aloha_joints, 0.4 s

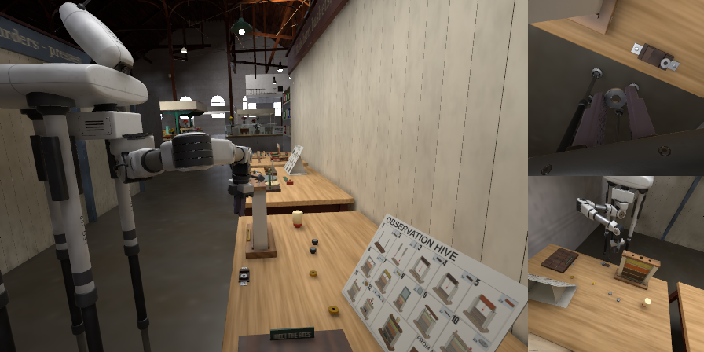R joints 51 100 -93 130 -77 80 42, 571 100 226, -10 4 -99, 58 -81 -10, 23. Torso joints 675. Base. Camera 635 -913 560, 4 98 -19, 100 -4 -3
[0.890, 1.750, -1.615, 2.277, -1.351, 1.399, 0.731, 0.21, 0.675, 0.000, 0.000, 0.000]

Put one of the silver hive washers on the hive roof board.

[0.743, 1.770, -1.429, 2.166, -1.140, 1.565, 0.294, 0.00, 0.675, 0.000, 0.000, 0.000]
